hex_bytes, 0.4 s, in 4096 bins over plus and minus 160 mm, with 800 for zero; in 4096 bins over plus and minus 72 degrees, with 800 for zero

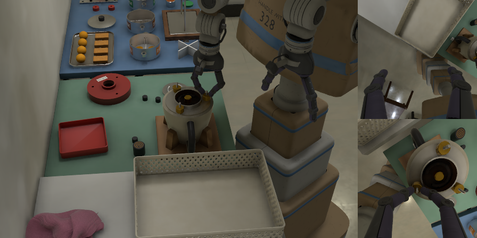R 84 916 1203, -1 100 0, -90 -1 44, 12, tips 0 -14 146, 0 14 147. L 256 722 912, 0 100 0, -63 0 78, 126, tips 0 75 146, 0 -74 147. Base. Camera 1103, 0 65 76, 100 0 0

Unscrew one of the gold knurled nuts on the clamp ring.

8027FE7F98087FD253E55800800800800800800800800800800800800000800800800800800800800800800
